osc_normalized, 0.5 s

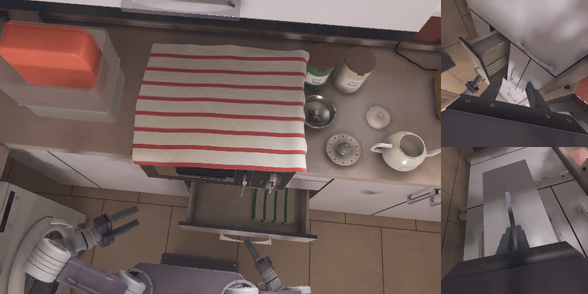R 295 -210 448, 79 61 -3, 4 0 100, 12. L 316 229 776, 55 -72 -42, 58 -3 82, 60. Camera 158 -109 2122, 32 4 -95, 10 -99 0

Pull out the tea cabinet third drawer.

[-0.619, -0.001, -0.004, 0.002, -0.001, 0.055, 1.00, 0.000, 0.001, 0.000, 0.000, 0.000, 0.000, -0.10]
